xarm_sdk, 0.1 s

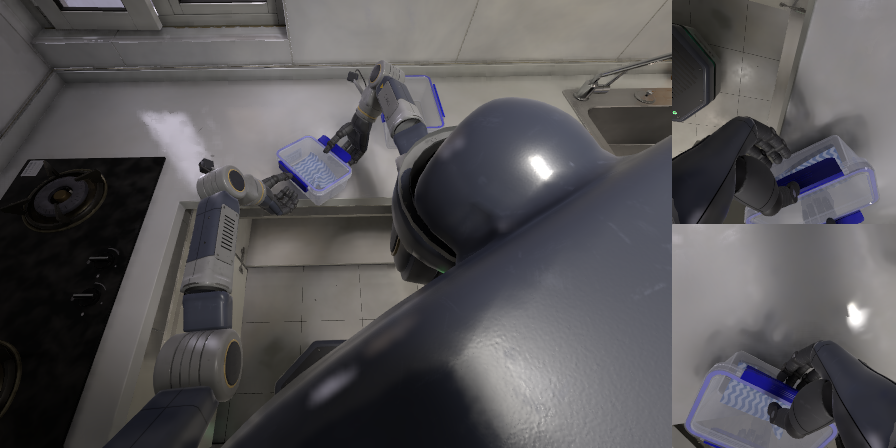R 483 -452 852, 21 92 -34, -7 -33 -94, 28, tips 17 27 123, 21 70 126, 5 71 125, -13 70 121, -27 73 109. L 488 -296 855, 12 -94 -31, 4 -31 95, 31, tips 14 -24 124, 21 -70 125, 4 -71 125, -13 -71 121, -27 -73 110. Camera 77 -49 1453, 34 -36 -87, -72 -69 0
right.set_servo_cartesian([482.7, -452.3, 851.7, -109.8, -0.4, -12.7])
right.set_gripper_position(250)
right.move_thumb(16.5, 27.5, 123.2)
right.move_index(20.8, 70.2, 125.5)
right.move_middle(4.6, 71.2, 124.8)
right.move_ring(-12.7, 70.4, 121.2)
right.move_little(-27.2, 72.6, 109.2)
left.set_servo_cartesian([487.9, -295.9, 855.3, 108.0, -0.1, 7.0])
left.set_gripper_position(273)
left.move_thumb(13.8, -24.3, 123.6)
left.move_index(20.6, -69.8, 125.0)
left.move_middle(4.1, -70.6, 125.3)
left.move_ring(-12.6, -70.7, 121.4)
left.move_little(-27.1, -72.9, 109.6)

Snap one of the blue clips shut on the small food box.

right.set_servo_cartesian([481.4, -449.0, 850.5, -110.2, 0.1, -12.4])
right.set_gripper_position(230)
right.move_thumb(17.1, 29.9, 123.5)
right.move_index(20.7, 70.3, 125.5)
right.move_middle(4.4, 69.5, 125.0)
right.move_ring(-12.7, 70.5, 121.2)
right.move_little(-27.3, 72.8, 109.2)
left.set_servo_cartesian([486.4, -311.4, 852.8, 108.1, -0.1, 6.7])
left.set_gripper_position(304)
left.move_thumb(15.1, -20.8, 124.6)
left.move_index(20.5, -69.9, 125.0)
left.move_middle(4.1, -71.3, 125.3)
left.move_ring(-12.5, -70.7, 121.4)
left.move_little(-27.2, -73.0, 109.6)
